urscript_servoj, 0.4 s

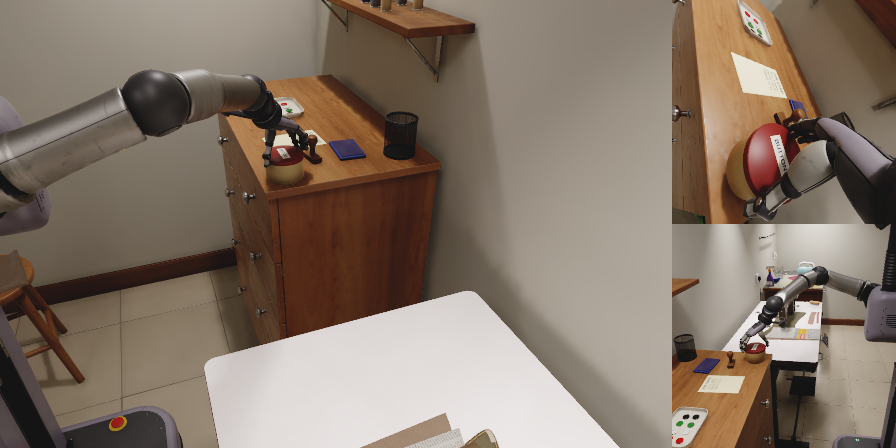R joints 112 6 61 73 97 39 -144, 590 128 1005, 2 0 -100, 83 56 2, 81, tips 13 -16 100, 18 94 101, 3 95 103, -11 95 99. Torso joints 790. Camera 337 -884 1491, 30 78 -54, 94 -35 0
servoj([1.9471, 0.0968, 1.0609, 1.2701, 1.6868, 0.6857, -2.5107])
rq_move(0)
set_thumb([0.013, -0.016, 0.100])
set_index([0.018, 0.094, 0.101])
set_middle([0.003, 0.095, 0.103])
set_ring([-0.011, 0.095, 0.099])
set_torso([0.790])

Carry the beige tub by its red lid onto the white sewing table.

servoj([1.9470, 0.0960, 1.0609, 1.2690, 1.6871, 0.6867, -2.5113])
rq_move(12)
set_thumb([0.013, -0.010, 0.103])
set_index([0.018, 0.089, 0.104])
set_middle([0.003, 0.090, 0.105])
set_ring([-0.011, 0.087, 0.102])
